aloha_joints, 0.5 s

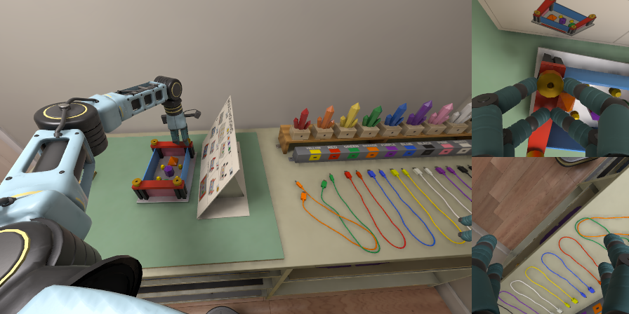R joints -25 118 31 108 115 -85 -46, 432 -339 274, 0 0 -100, 24 97 0, 112, tips 19 -66 131, 19 66 131, -19 66 131, -19 -66 131. L joints 89 57 -100 54 96 -81 35, 545 491 117, 0 0 -100, -79 -61 0, 23, tips 19 19 131, 19 -20 131, -19 -7 127, -19 7 127. Torso joints 701. Base. Head 27 45. Camera 127 37 604, 63 32 -71, 45 -89 0
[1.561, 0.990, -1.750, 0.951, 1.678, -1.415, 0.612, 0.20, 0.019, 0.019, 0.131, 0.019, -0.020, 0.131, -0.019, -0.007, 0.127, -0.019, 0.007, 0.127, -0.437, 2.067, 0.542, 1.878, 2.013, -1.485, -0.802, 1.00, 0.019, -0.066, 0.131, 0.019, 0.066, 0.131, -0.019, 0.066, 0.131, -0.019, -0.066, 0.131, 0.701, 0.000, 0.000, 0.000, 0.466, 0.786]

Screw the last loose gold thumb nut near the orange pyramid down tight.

[1.510, 0.867, -1.672, 0.743, 1.656, -1.438, -0.690, 0.07, 0.019, 0.010, 0.128, 0.019, -0.006, 0.126, -0.019, -0.007, 0.126, -0.019, 0.007, 0.126, -0.438, 2.066, 0.541, 1.879, 2.012, -1.484, -0.801, 1.00, 0.019, -0.066, 0.131, 0.019, 0.066, 0.131, -0.019, 0.066, 0.131, -0.019, -0.066, 0.131, 0.702, 0.000, 0.000, 0.000, 0.466, 0.786]
